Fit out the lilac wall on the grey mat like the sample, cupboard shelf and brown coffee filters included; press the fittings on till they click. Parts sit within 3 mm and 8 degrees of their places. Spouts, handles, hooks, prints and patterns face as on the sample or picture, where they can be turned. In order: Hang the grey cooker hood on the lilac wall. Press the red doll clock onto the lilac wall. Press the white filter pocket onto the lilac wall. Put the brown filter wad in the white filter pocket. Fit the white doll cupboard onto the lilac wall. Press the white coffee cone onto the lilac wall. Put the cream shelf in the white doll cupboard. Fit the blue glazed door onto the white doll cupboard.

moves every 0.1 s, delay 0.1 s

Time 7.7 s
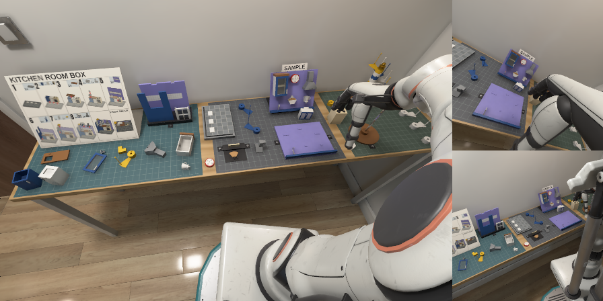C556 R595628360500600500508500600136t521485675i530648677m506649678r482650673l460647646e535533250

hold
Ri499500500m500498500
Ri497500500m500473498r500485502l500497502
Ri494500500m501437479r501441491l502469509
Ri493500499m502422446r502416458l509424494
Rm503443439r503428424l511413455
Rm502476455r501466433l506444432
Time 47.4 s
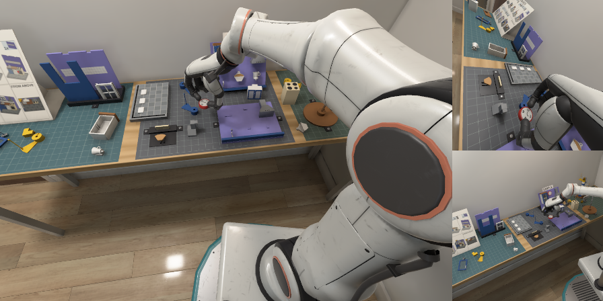C556 R483623379498600499425500566018t524539655i524592657m509564589r486561580l469559572e538533267

R539499517501529498500
R542500518501529498500
R546501521501528498500
R549507522501526498500
R542520518501519498500
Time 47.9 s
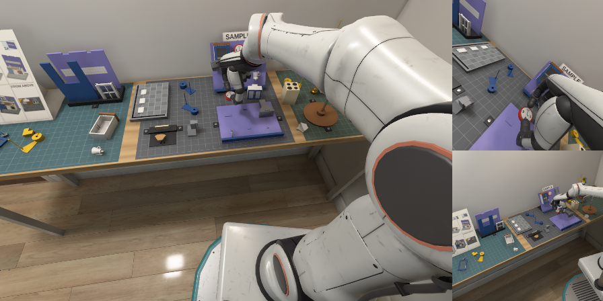C556 R509625391498600499476500597018t524539655i524592657m509564589r486561580l469559572e540533263

R532531514501511498500
R519535508501505498500
R508532503
R502522500
R501514500t501510497i502491496
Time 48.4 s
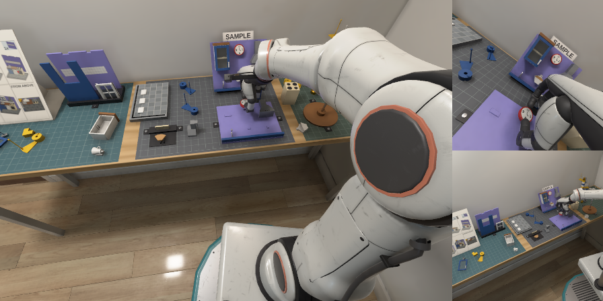C556 R518641395499600500486500599018t524539655i524592657m509564589r486561580l469559572e539534270

R500506500t501511496i502490495
Rt501507497i501493497r499500499
Rt501505498i501495498
R501499499
Ri501495498
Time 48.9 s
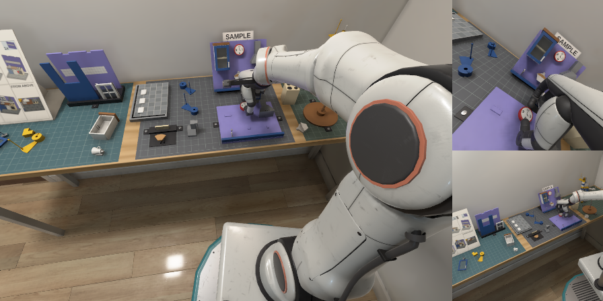C556 R518642395499600500486500599018t525539655i525592657m509564589r485561579l469559572e539534271

R501501499
R501503500
R502504500
R502503500
R501503500
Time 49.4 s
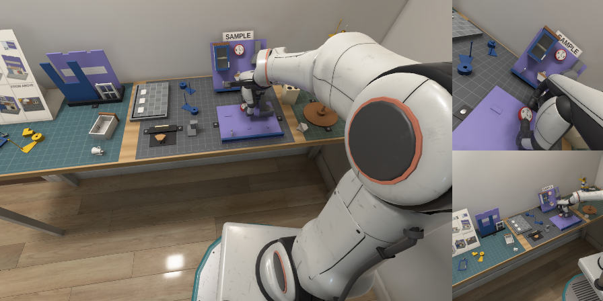C556 R518644396499600500486500599018t525539655i525592657m509564589r485561579l469559572e539534272

R501504499
R500504499
R500504499
R501506499t500507498i501494498
R501507498t500508498i501493498
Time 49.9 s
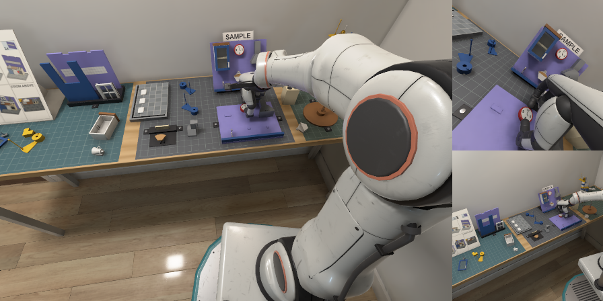C556 R518646396499600501486499599018t525538655i525592656m509564589r485561579l469559572e539534273

R500508498t500510498i501493498
R500509498t500511497i501491497
R501500500
R501499499t501512497i502490497
R501500499t501512496
hold
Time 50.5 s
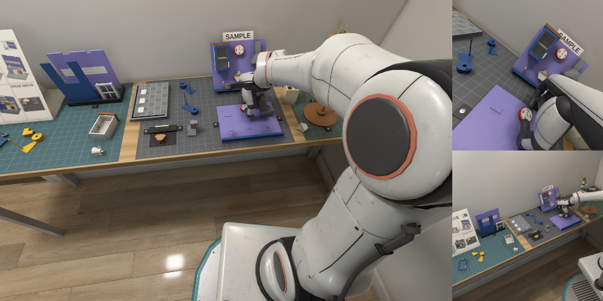C556 R519645396499600500486499599018t525538655i525592656m509564589r485561579l469559572e539534272

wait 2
Rt501509497i501493497
Rt500502499i500498499
Rt500499500i500501500l500500501
Rt500498500i500502500l500500501
Rt500497500i500503500l501500500
Rt500497500i500503500l501500500
R500499499t499495500i499506500m500499503r500499502l501499502
Rt499498500m500499508r500498506l501498505
Rm500499508r500498505l501499504
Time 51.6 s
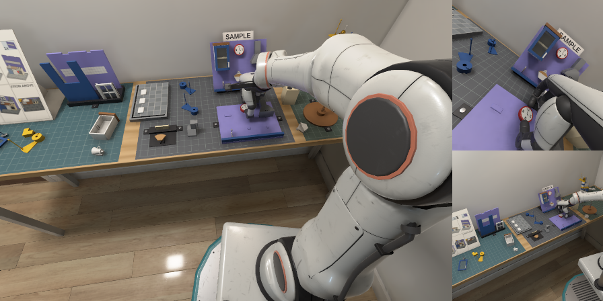C556 R519646396499600500486500599024t524535655i525596656m509563590r485561580l468559573e539534273

Rm500500509r501498509l501498507
R501498499m499500508r500500506l501499506
R501494499m499499507r500500505l501499505
R500488499r500500503
R500480500m500500502l501500502
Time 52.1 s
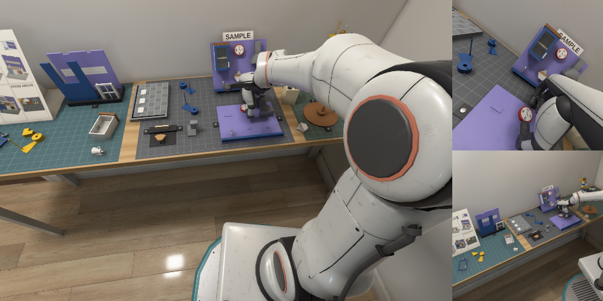C556 R519645396499600500486500599026t524533655i524599656m509562603r486558590l469556582e539534272

R500477500r500499502
R501481500r500499502l501499502
R501488499
R501494499
R500498500
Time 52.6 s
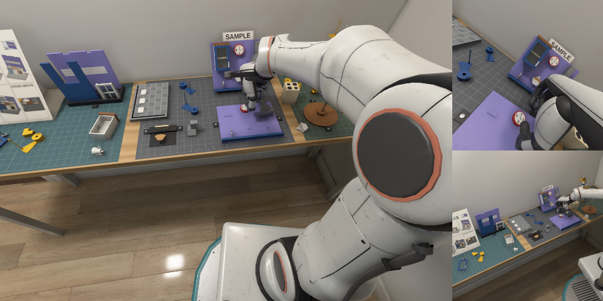C556 R518636396499600500486500599026t524534655i524599656m509562605r486557594l470555585e540533268

hold
hold
R501499499
hold
R501494499
R501487499
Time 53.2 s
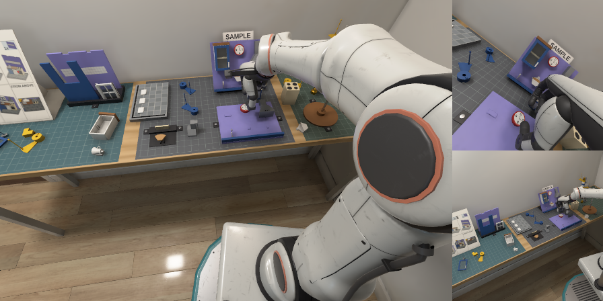C556 R519635396499600500486500599026t524534655i524599656m509562605r486557594l470555585e540533268

R507477497
R517469492
R532472485
R546485479499500500500
R552496476
